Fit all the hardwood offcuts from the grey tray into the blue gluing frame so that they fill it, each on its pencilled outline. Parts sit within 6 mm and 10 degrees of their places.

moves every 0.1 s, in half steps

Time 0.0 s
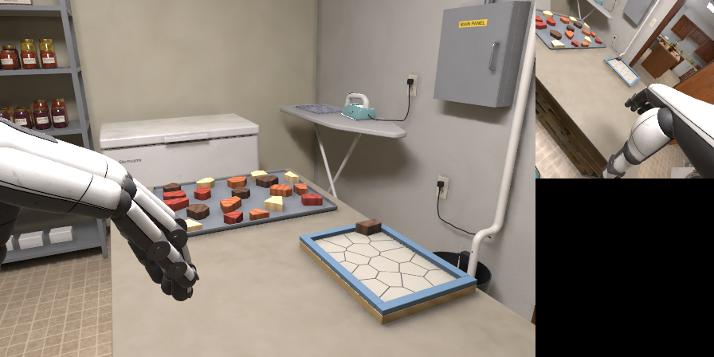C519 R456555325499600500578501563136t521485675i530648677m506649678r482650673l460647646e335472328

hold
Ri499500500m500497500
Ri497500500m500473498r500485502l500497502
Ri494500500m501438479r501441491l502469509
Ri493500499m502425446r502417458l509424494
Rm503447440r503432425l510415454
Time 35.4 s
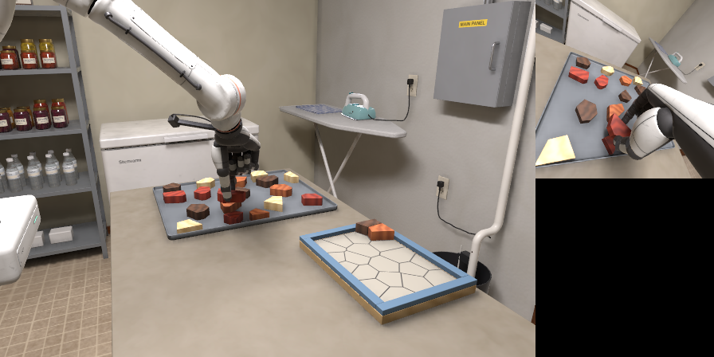C519 R473589488498600500515500599017t521540677i521593678m509563592r485560582l469558575e394463430

R567498456498538496500
R569498455498538496500
R568498453501538497500
R563498454501538497500
R562498455498538496500
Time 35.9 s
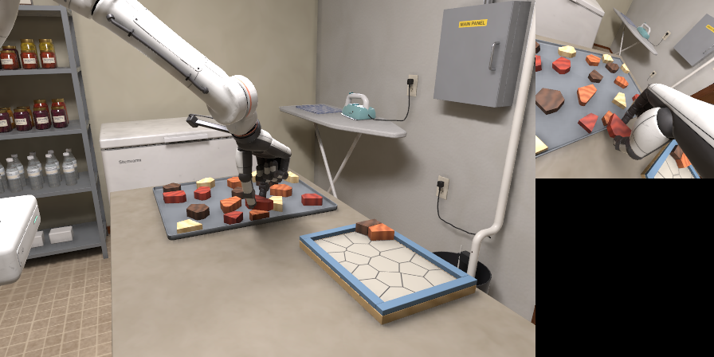C519 R492589476498600501549500587017t521540677i521593678m509563592r485560582l469558575e398465426

R560498455498538496500
R559498454498538496500
R558498452498538496500
R555498454498538496500
R555496454498540496500
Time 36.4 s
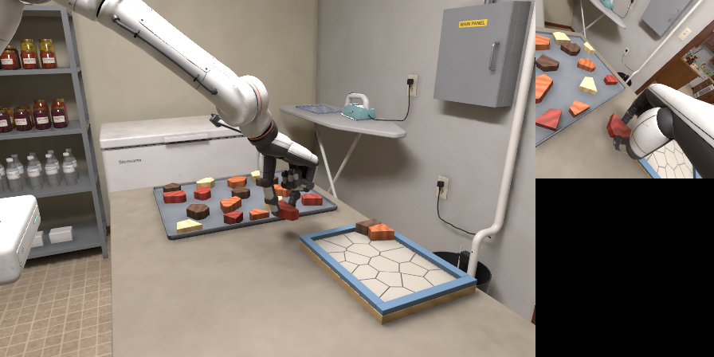C519 R508589463499600501577501564017t521540677i521593678m509563592r485560582l469558575e401467424

R554496452499540498500
R551498451499538498500
R551498451498538496500
R549496452498538496500
R545498450496538497500
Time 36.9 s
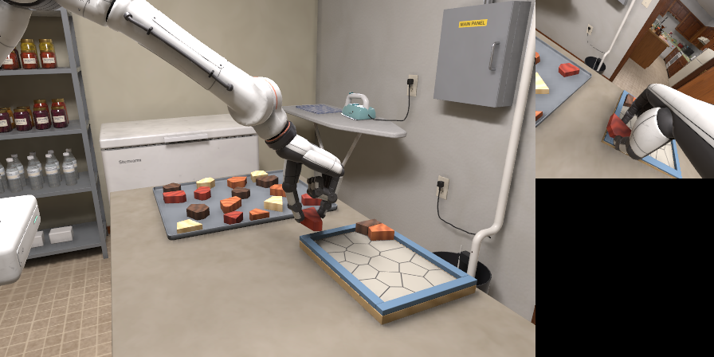C519 R521588451499600501594501535017t521540677i521593678m509563592r485560582l469558575e405470422

R544498451496538497500
R544498451498538496500
R541498450496538497500
R542498447497540499500
R540498448497538499500
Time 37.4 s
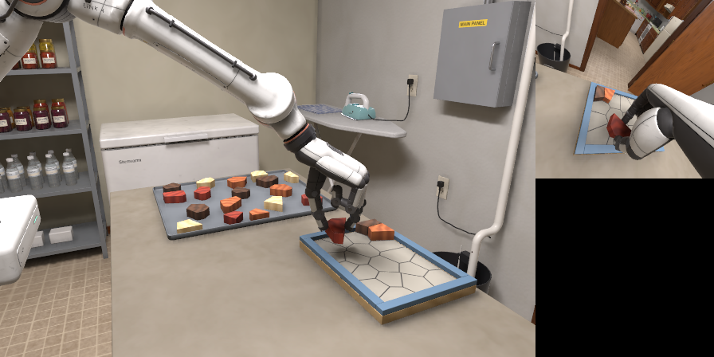C519 R535589435499600501600501495017t521540677i521593678m509563592r485560582l469558575e410475421

R537498447496538497500
R535498448496538497500
R533498448497538499500
R534498445497540499500
R532498446497540499500
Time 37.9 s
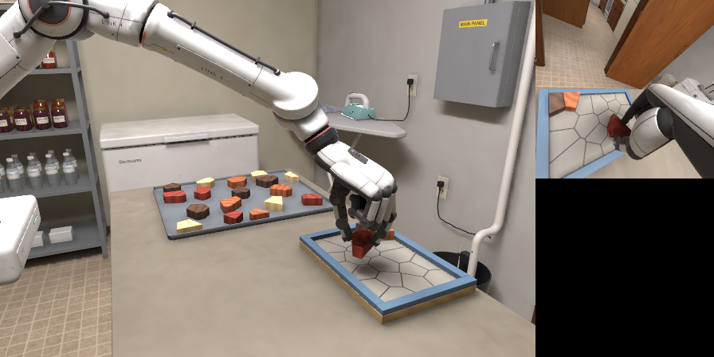C519 R544588421499600502591501459017t521540677i521593678m509563592r485560582l469558575e416482421

R530500447496538500500
R528502448496538500500
R527504446497538499500
R525506445497538499500
R519506451497534499500
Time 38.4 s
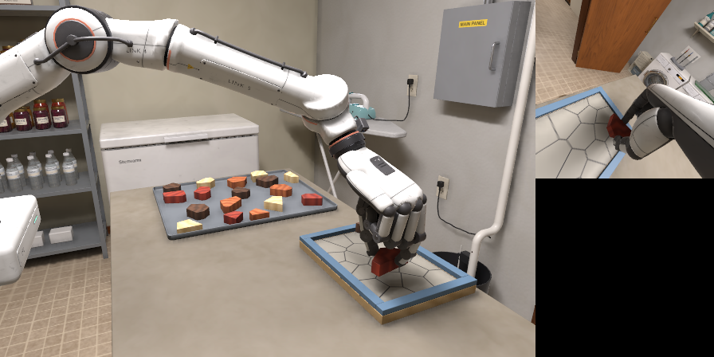C519 R552590406499600501571501430017t521540677i521593678m509563592r485560582l469558575e424496419

R516508459497530499500
R510508469497522499500
R505508481497514499500
R501502490497506499500
R499498498498502501500
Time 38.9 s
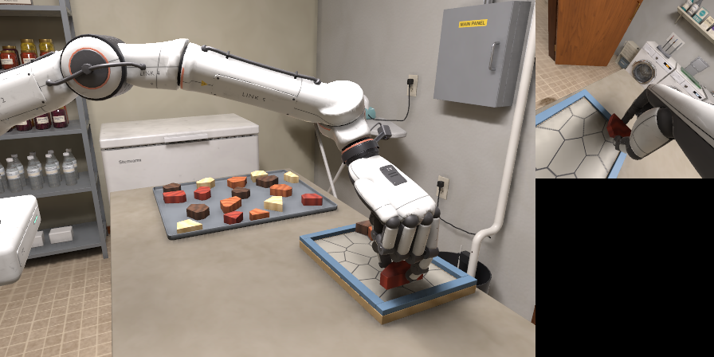C519 R555591399500600500560500420017t521540677i521593678m509563592r485560582l469558575e429506418

hold
hold
hold
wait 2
R496496502
hold
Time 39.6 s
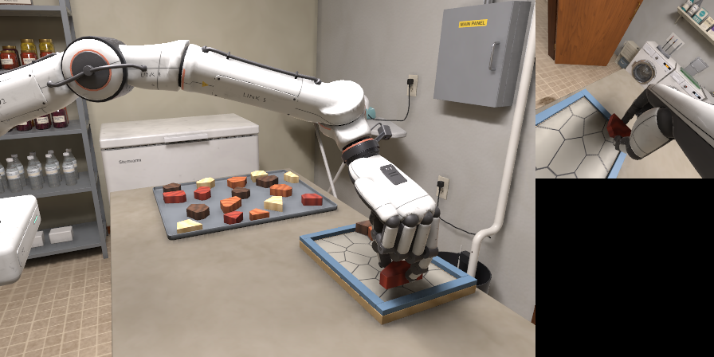C519 R555591399499600500560500420017t521540677i521593678m509563592r485560582l469558575e429507418

hold
R498498501
hold
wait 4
R496502500498502501500
R496508500
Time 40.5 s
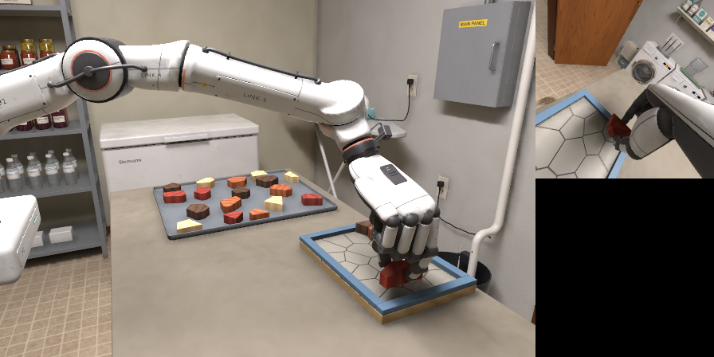C519 R555592399499600499559500420017t521540677i521593678m509563592r485560582l469558575e429507419

R498516501498502501500
R498518501
R496520502
R497518499
R496512497
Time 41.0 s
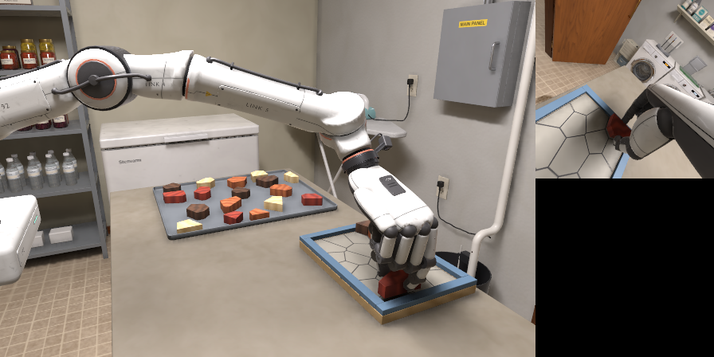C519 R555596400498600499559500419017t521540677i521593678m509563592r485560582l469558575e430511419

R494508494
R495504496
R498502496
hold
hold
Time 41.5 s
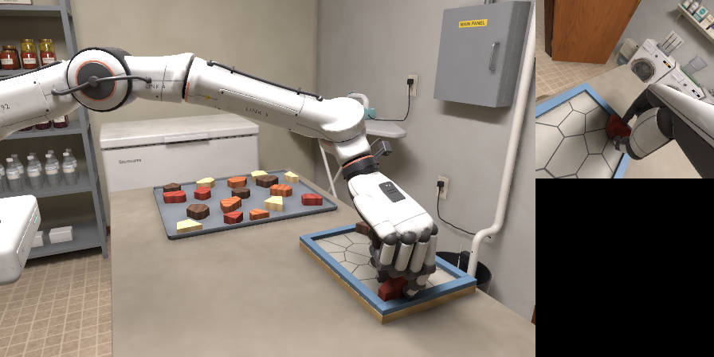C519 R554599399498600499559500419017t521540677i521593678m509563592r485560582l469558575e431511419

hold
Rt501504500i501497500
Rt500499500i500499500
Ri500501500
Rt500498500i500502500
hold
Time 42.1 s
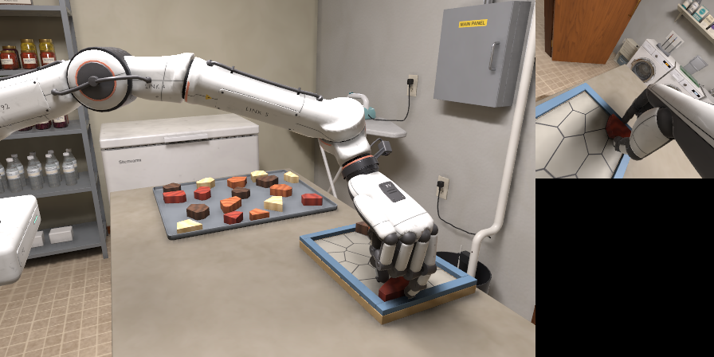C519 R554599399498600499559500419020t521538677i521595678m509563592r485560582l469558575e431511419

Rt500499500
Rt500498500m500500503r500499503l500499502
Rr500500505l501497504
Rm500497506r500500505l501497505
Rm500497506r500500505l501498504
Rm500498506
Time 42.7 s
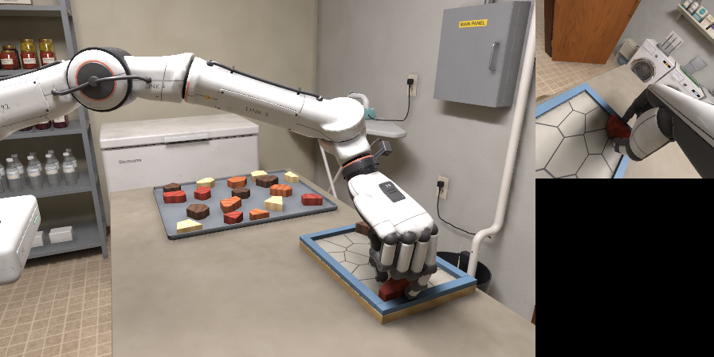C519 R554599399498600499559500419021t521536677i522596678m509560599r486559588l470555580e431511419

Rr500500503l501500503
Rm500501503r500500503
R496494500
R496486500m499501502r500499502l500501502
R497478499m499501502
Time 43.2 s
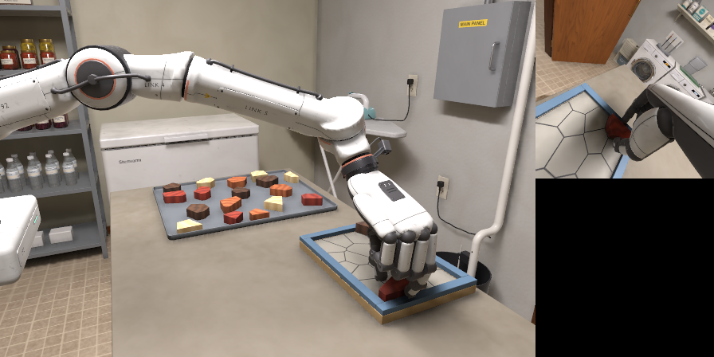C519 R554598399499600499559500419021t521536677i522596678m509560603r486559592l470555584e430510419

R497474499r500499501
R490476508t501495500i500505500m500501502r500499501
R480478522502504499500t501490500i500510500
R467482539502508499500t500490500i499510500m500501501
R456486552501510497500
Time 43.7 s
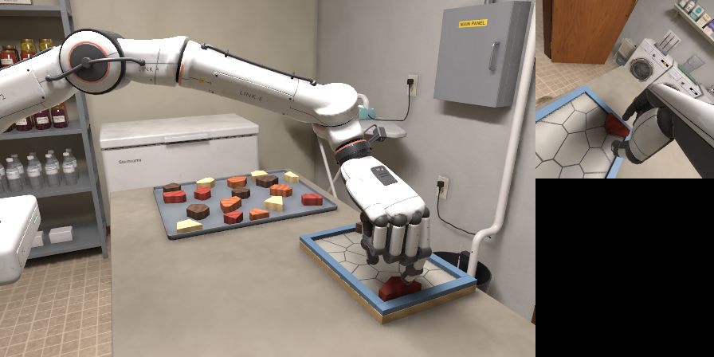C519 R551592403499600500556500417035t521528677i522606678m509562605r486557594l469555585e427502421

R443490566503514496500
R433494578503516496500i500501500
R430496580503518496500
R431498582503518496500
R431498582503518496500
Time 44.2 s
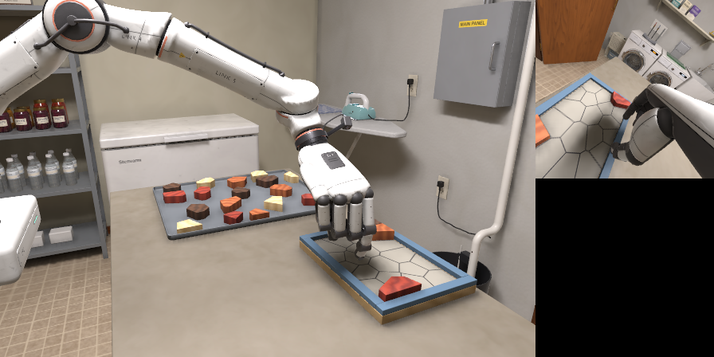C519 R534591423505600502543499410039t521525677i521608678m509562606r486557594l469555585e418487430

R431500582504516498500
R427500584504518498500
R431500582503518496500
R430500584503518496500
R430500584503518496500
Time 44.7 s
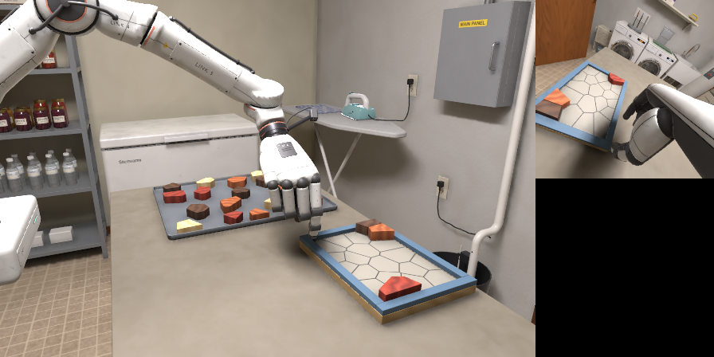C519 R516591446512599502528499404039t521525677i521608678m509562606r486557594l469555585e409479440

R431500582503516496500
R429500583501516497500
R431500582501518497500
R430500584503518496500
R430500584503518496500
